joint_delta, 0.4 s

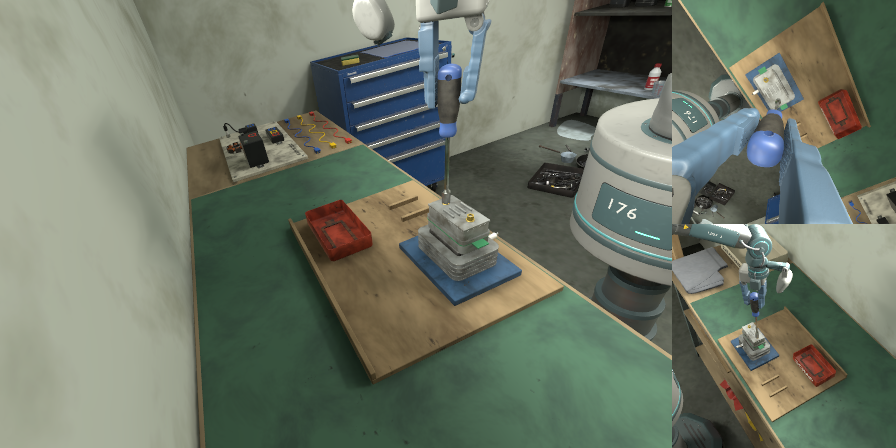R joints 18 17 101 0 63 124, 510 -161 1158, -1 0 -100, 61 -79 0, 32. Torso joints 243. Base. Camera 862 238 1317, -29 -77 -57, -87 46 -16

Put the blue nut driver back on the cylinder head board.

R475500472463525386485
